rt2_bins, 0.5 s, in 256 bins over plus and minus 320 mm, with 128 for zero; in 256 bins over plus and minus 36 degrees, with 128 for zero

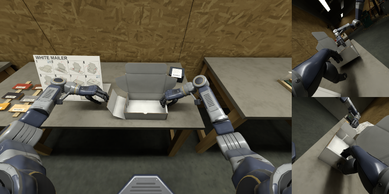R 530 -128 48, 1 21 -98, 2 98 21, 4, tips 16 44 122, 22 63 124, 6 63 124, -11 43 57, -22 42 51. L 537 263 85, 0 -53 -85, -2 85 -53, 44, tips 15 -17 125, 24 -76 126, 6 -77 126, -10 -40 66, -22 -39 60. Base. Head 0 48. Camera 111 1 596, 67 0 -74, 0 -100 0

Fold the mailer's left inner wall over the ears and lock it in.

0 128 128 128 128 128 128 255 128 128 128 128 128 128 128 128 128 128 128 128 128 128 128 128 108 124 93 126 128 135 128 128 128 128 128 128 128 128 128 128 128 128 128 128 128 128 128 128 128 128
